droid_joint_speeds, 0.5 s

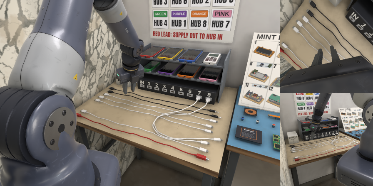R joints 14 49 87 24 34 -68, 569 -74 77, 25 17 -95, 58 -82 0, 28. Torso joints 520. Base. Camera -161 -204 471, 87 10 -49, 7 -100 -7

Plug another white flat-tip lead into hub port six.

[-0.40, 0.11, -0.15, 0.00, 0.12, -0.26, 0.75, 0.000, 0.000, 0.000, 0.000]
